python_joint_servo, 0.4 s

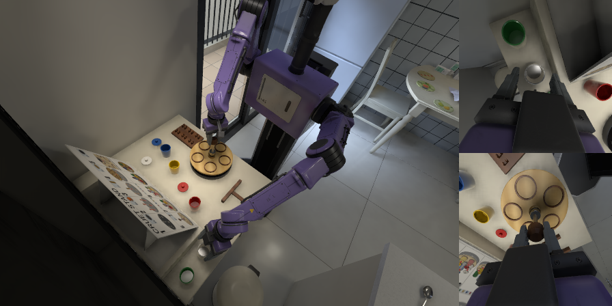R joints 161 -11 22 117 18 -47 143, 413 -86 168, 0 1 -100, -93 36 0, 33. L joints 107 16 33 55 -24 -47 2, 718 208 82, 34 -16 -93, -42 -91 0, 65. Torso joints 718. Base. Camera 874 325 885, -51 -35 -79, -69 71 14
right.servo_j([2.808, -0.200, 0.382, 2.047, 0.312, -0.820, 2.504])
right.gripper.move(0.033)
left.servo_j([1.861, 0.284, 0.571, 0.953, -0.427, -0.824, 0.033])
left.gripper.move(0.065)
torso.move(0.718)
base.move(0.000, 0.000, 0.000)

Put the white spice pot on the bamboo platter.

right.servo_j([2.805, -0.207, 0.378, 2.040, 0.322, -0.825, 2.523])
right.gripper.move(0.000)
left.servo_j([1.833, 0.279, 0.573, 0.933, -0.429, -0.811, 0.021])
